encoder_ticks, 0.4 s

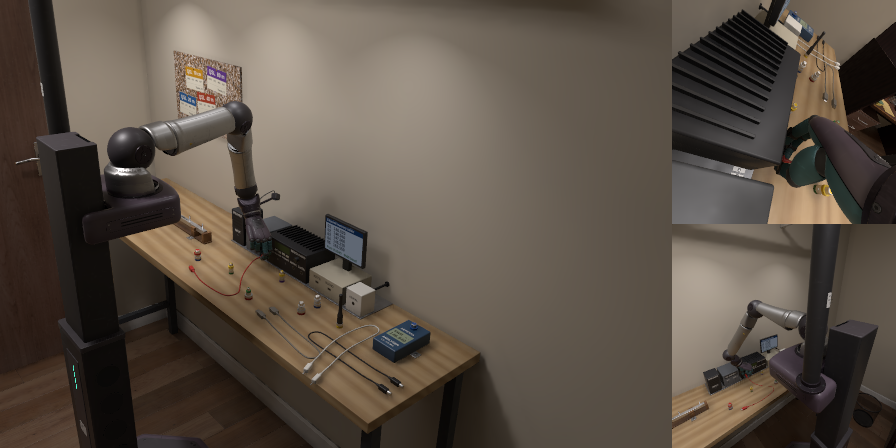R joints -8 85 23 69 118 -63 -16, 538 106 47, 5 9 -99, -20 -97 -10, 7, tips 14 37 124, 24 59 126, 6 59 125, -10 42 56, -22 42 51. Torso joints 961. Base. Camera -537 -1418 969, 62 67 -40, 74 -67 4
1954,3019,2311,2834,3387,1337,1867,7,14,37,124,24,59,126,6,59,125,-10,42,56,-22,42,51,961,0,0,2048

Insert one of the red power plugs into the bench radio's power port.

1952,3028,2315,2806,3389,1327,1851,0,18,63,112,21,44,120,6,47,119,-11,43,56,-21,41,52,961,0,0,2048
